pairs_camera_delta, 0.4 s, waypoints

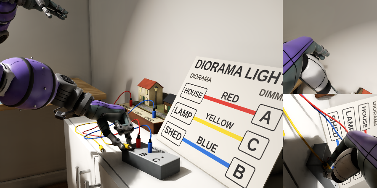R -44 134 801, 48 83 -28, 77 -25 58, 0, tips 15 35 124, 16 57 126, 7 44 70, -10 40 62. L -351 -334 1256, 78 62 -3, -30 33 -89, 96, tips 15 12 123, 21 -106 124, 4 -106 125, -13 -107 122. Base. Camera 1159, 0 -98 -22

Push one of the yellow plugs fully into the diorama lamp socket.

R: position x=+0 y=-5 z=-1 grip=-1 thumb thumb_x=+2 thumb_y=+20 thumb_z=-7 index index_x=+3 index_y=-19 index_z=-8 middle middle_x=+0 middle_y=+0 middle_z=-4 ring ring_x=+0 ring_y=+1 ring_z=-4 | L: position x=+0 y=+0 z=+0 | base forward=+0 left=+0 turn_left=+0.0
